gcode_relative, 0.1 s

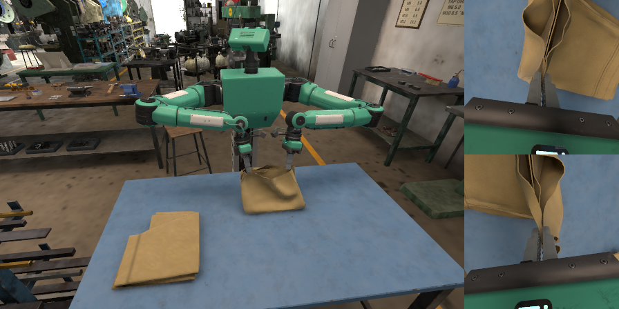R 502 -84 967, 30 15 -94, 95 0 30, 5. L 506 93 970, 30 -15 -94, -95 -1 -30, 3. Base. Camera 1305 -236 1564, -84 8 -54, 11 99 -1

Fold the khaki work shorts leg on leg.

T1 G91 G1 X-0.1 Y0.6 Z0.1 A0.0 B0.0 C0.0 S6.7
T2 G91 G1 X0.0 Y0.0 Z0.0 A0.0 B0.0 C0.0 S0.0
